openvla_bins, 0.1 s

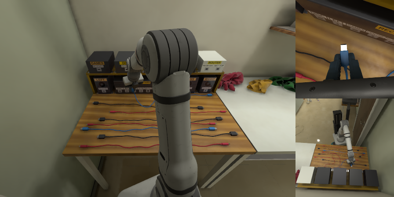R -100 -60 794, -16 47 87, 91 -28 32, 15. Base. Head -21 41. Camera 1359, 0 -76 -66

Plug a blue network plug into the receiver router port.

144 131 130 128 139 138 0 128 128 128 128 128
